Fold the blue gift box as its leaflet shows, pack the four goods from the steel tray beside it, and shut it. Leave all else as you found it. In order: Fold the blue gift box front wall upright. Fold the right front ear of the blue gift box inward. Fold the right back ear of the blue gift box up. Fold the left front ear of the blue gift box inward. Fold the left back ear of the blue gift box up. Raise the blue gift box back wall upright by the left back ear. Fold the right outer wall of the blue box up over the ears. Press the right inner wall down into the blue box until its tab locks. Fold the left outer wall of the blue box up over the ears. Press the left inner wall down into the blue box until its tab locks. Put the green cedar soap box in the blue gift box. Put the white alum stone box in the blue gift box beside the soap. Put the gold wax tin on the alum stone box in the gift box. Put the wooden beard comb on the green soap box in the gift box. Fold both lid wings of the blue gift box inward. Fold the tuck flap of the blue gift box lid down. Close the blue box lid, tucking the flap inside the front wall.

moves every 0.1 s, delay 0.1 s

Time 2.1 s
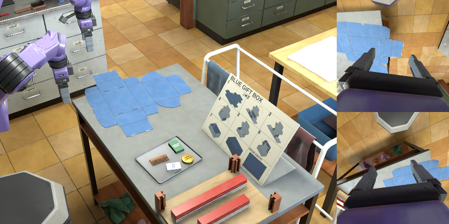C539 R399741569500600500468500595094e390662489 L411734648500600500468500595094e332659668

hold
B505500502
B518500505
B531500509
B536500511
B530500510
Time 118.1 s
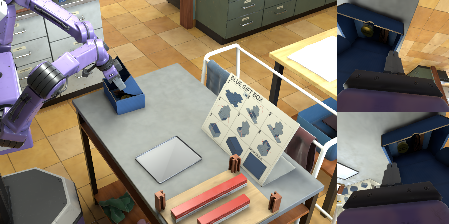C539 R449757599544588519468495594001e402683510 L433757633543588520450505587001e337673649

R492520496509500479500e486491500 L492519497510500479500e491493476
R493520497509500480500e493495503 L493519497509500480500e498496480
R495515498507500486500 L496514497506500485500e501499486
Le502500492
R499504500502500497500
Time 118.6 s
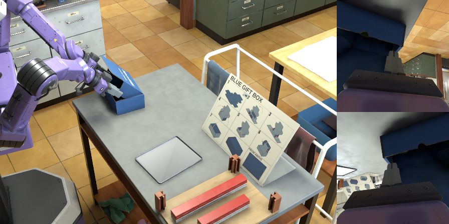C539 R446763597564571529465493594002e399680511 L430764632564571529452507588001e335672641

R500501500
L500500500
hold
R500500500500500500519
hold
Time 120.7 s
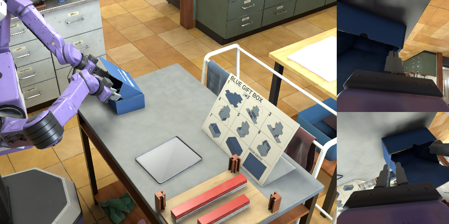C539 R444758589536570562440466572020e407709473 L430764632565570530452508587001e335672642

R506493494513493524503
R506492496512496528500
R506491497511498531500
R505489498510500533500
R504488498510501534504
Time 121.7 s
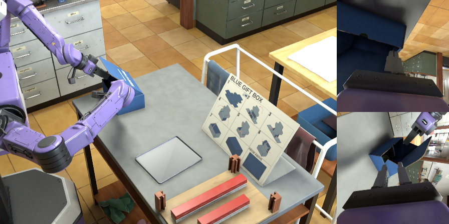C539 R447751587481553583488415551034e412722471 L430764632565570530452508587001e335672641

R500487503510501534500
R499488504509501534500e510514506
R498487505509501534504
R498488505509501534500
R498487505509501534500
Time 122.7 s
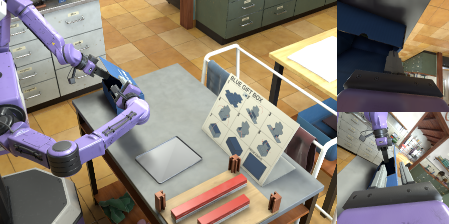C539 R446742590458502591562428530038e418731475 L430764632565570530452508587001e335672641

hold
hold
hold
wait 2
R496500509500500500494
R492500519500500500489
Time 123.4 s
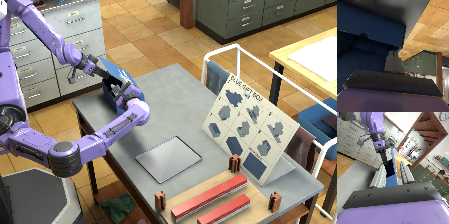C539 R446741590458500591565430530041e418731475 L430764632565570530452507587001e335672641

R488500527
R487500529500500500486
R491500522
R494500513500501500484 L500500500500500499519
R498500505
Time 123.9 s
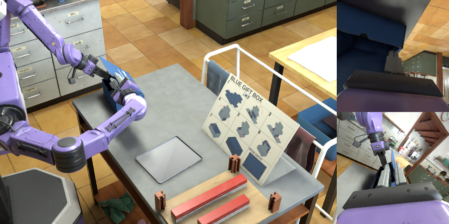C539 R443741599458500591565430530003e421730479 L430764632565570530452507587004e335672641

hold
L500500500500500500500
L499499500
L495495499501501501500e496501511
L491489498502502501500e491502521
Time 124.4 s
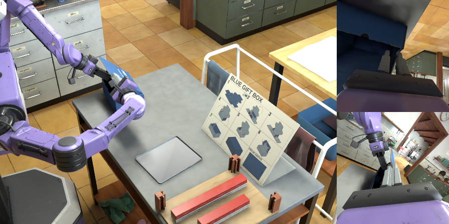C539 R442741600459499591565430529001e421730479 L430764632565570530452508587020e335672641

L487485497503503501500e488503529
L485484497503503501500e487504531
L485486501e487504531
L486489509502503502500e487507536
L484487524504508508500e484519561
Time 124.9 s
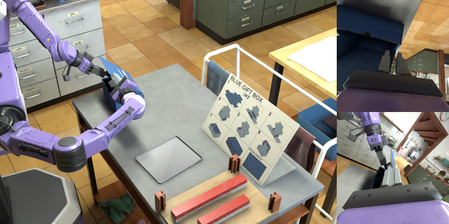C539 R442741600459499591565429529001e421730479 L425759631565570530455504589020e330673653

L483484537508515515497e482537584
L490481538510522521500e491549589
R499501501 L501480531511527523495e504551573
R499502500501499497500 L512479521511529524500e516540546
R498504499502499493500 L520478513510530524497e524525522
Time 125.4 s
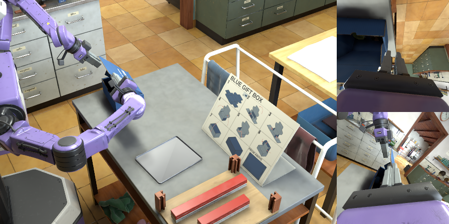C539 R442741600459499591565429529001e421730479 L422752643556580523479487597014e328689682

R497506498504500490500 L523478507509531523500e530513505
R496506498505500488500 L526480501509532522500e535507495
R496507498505500488500 L528485494507533521500e540505489
R497506498505500488500 L530490487506534520497e546505484
R497507498505500488500 L532497478504535519500e551508479
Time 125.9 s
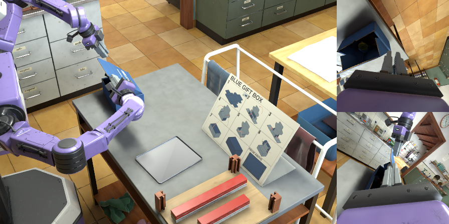C539 R441743599459500591555420524001e420732478 L431744644537592514526475594006e342692681

R497507498505500488500 L533503470502535519500e555511475
R496507498505500487500 L534508464501535518500e557515469
R497506498505500488500 L535510461500535518494e558519464
R498504499504500491500 L535512459499535517500e558523457
R499502499 L534515460499534516500e556528453
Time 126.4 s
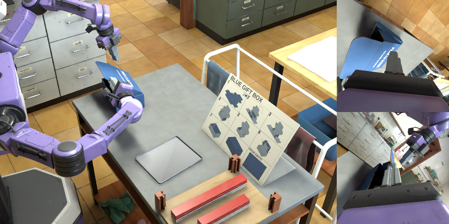C539 R439745599459500591542411519001e420733477 L444745632516599504570486570000e364698668

L529527466498529514500
R500500500500500498500 L522539474499523510500
R500500500 L513539484499514506500
L507530492
L502517497
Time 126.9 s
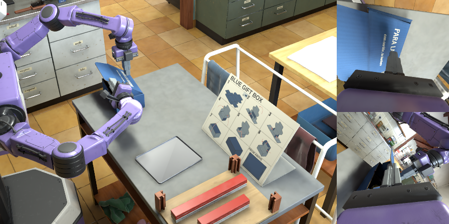C539 R439746599459500591539410517001e420733477 L453757621500600500591500542000e378708657

hold
hold
L500502501
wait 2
R499504499506500486500
R498508499512500473500
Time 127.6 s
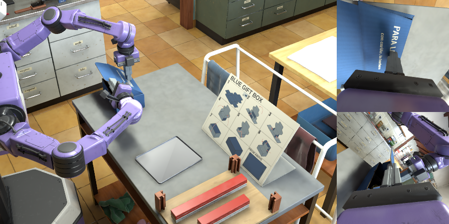C539 R439746599459500591539409517001e420734477 L454760620500600500591500541000e378709657

R498512499518500460500
R499514499521500454500
R501515500522500451500
R502515501523500450500
R505515502523500449500
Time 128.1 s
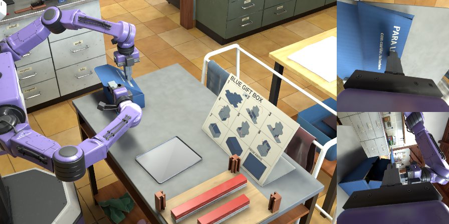C539 R439751598458500591487401494001e420739476 L454760621500600500591500541000e378709657

R506514503523501449500
R508513504523501450500e503517505 Le499500501
R509511505521501453500e503516505
R507507504516501465500e502514504
R505504503509501479500e501508502
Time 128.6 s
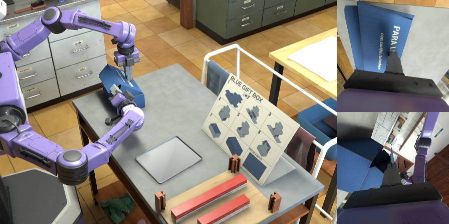C539 R441756599458500591431435468001e422745478 L454760621500600500591500541000e378709657

R502501501503501493500e500501500
R499499500498501504500
R496495498491501519500
R493492497485500533500
R492489497481500543500
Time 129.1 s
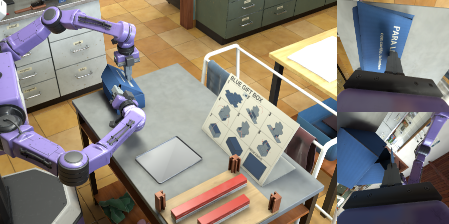C539 R441756600459500591431435469001e421743478 L454760621500600500591500541000e378709657

R493488497480500545500 L499497500
R495490498484500534500 L499479500
L497459499
L488447495e491480491
R499500499 L477449489500500500520e485476497
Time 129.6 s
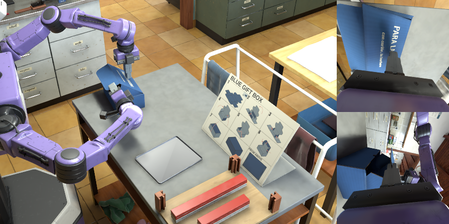C539 R439752599459500591468406485001e420740477 L453753621500600500591500542000e377705655

L462466483e479476510
L454486479500500500540e476478518
L462513483500500500534e483490521
L476532490e493502519
L490532496500500501500
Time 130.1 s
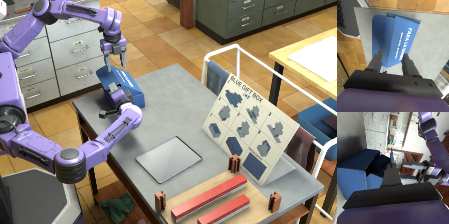C539 R439752598459500591469406486001e420740476 L440745614501600500591499541054e370699661

L497522499
hold
hold
hold
hold
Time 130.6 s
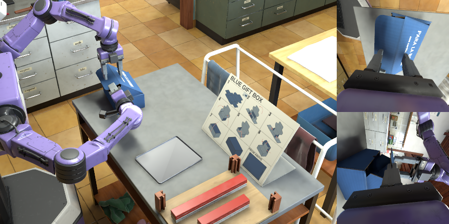C539 R439752599459500591469406486001e420740476 L439752614500600500591500541054e370701662

R500500500500500500515
hold
hold
hold
R501500499500500499500
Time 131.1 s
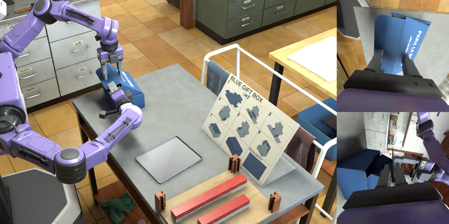C539 R439752598459500591469406486016e420740476 L439752614500600500591500541054e370701662

R504501494501500496500
R509502486503500492500
R516505473508500483500
R522508465509501478500
R527512472501502486500
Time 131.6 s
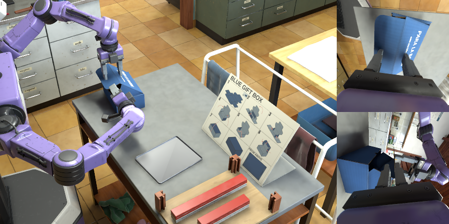C539 R443754592459500591456412480016e418741474 L439752614500600500591500541054e370701662

R530515486489504500500
R531518499479506513500 L500500500
R532520505474507519500
R535521508472508521500e515485523
R539523510472507521494e518487530
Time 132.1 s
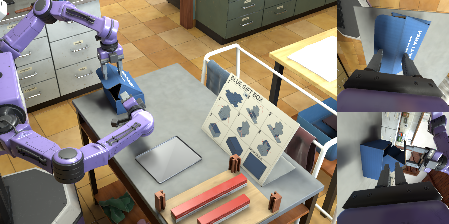C539 R455760589464517592466406504016e420737477 L439751614500600500591500541054e370700662

R546524515475507519500
R552525520479506516496
R557524525486504510500
R556523530492502505495
R542520539497499502500
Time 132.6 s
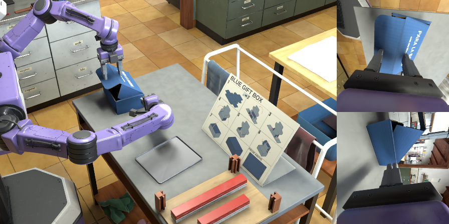C539 R475770597464533587486406530000e430736497 L439751614500600500591500541054e370700662

R522517549499497502500
R497513557499495502500
R478510558499493502500
R463506551499491503500
R457504540499489503500
